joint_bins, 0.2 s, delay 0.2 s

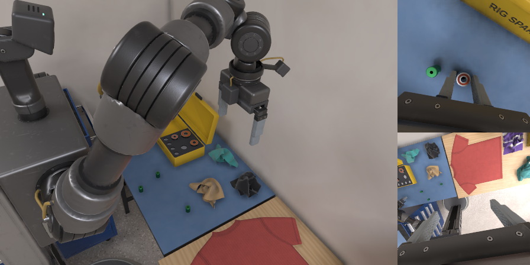R joints 161 22 -137 95 -80 61 140, 446 -281 656, 0 0 -100, 0 -100 0, 110. L joints 1 -6 36 106 -16 -93 -7, 396 419 19, 19 5 -98, 25 -97 0, 33. Torso joints 846. Base. Camera 88 -672 1072, 41 64 -65, 85 -52 3

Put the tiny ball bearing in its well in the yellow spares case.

128 128 128 128 128 128 128 255 128 128 127 128 128 128 129 58 128 128 128 128
